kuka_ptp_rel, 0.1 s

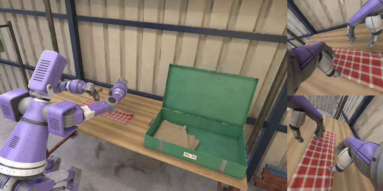R joints 117 29 -63 47 102 -82 -46, 665 -167 113, -14 7 -99, 43 90 0, 52, tips 15 13 124, 21 80 125, 4 81 125, -13 80 122. L joints 123 4 -85 89 50 -104 114, 572 -82 113, 8 -13 -99, -85 -53 0, 52, tips 15 -13 124, 21 -80 125, 4 -80 125, -12 -81 121. Torso joints 264. Base. Camera -579 -901 947, 83 29 -48, 35 -94 4

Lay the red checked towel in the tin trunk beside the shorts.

R: PTP_REL {A1 -0.03, A2 0.11, A3 0.02, A4 0.20, A5 0.02, A6 0.01, A7 0.08}
R: GRIP(51.9)
L: PTP_REL {A1 0.02, A2 -0.03, A3 0.00, A4 0.04, A5 0.00, A6 -0.06, A7 0.05}
L: GRIP(52.1)
SET_base({forward -1.9, left -11.9, turn_left 1.09})
